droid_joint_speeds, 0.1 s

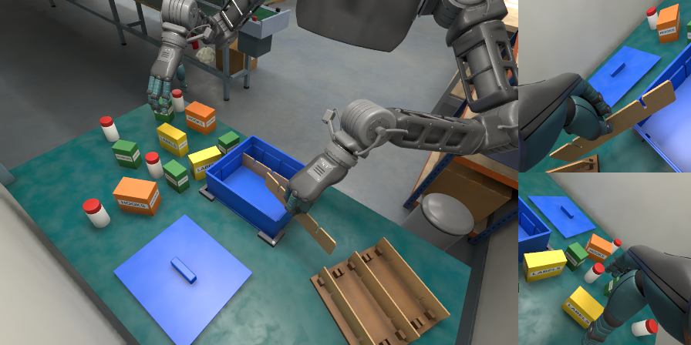R joints -9 38 12 132 40 -83 10, 438 -340 181, 0 0 -100, 99 15 0, 96, tips 15 -12 123, 21 106 124, 4 106 125, -13 107 122. L joints 48 39 -58 105 42 -67 31, 566 112 153, 0 0 -100, -91 42 0, 0, tips 15 -42 124, 24 -54 125, 6 -54 125, -10 -43 55. Torso joints 398. Base. Camera 922 167 630, -61 -27 -74, -48 87 8

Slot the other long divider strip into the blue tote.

[0.00, 0.00, 0.00, 0.00, 0.00, 0.00, 0.00, 0.00, 0.000, 0.000, 0.000, 0.000, 0.000, 0.000, 0.000, 0.000, 0.000, 0.000, 0.000, 0.000, 0.01, -0.48, -0.16, 0.05, -0.47, -0.38, 0.50, 1.00, 0.000, 0.000, 0.000, 0.000, 0.000, 0.000, 0.000, 0.000, 0.000, 0.000, 0.000, 0.000, 0.000, 0.000, 0.000, 0.00]
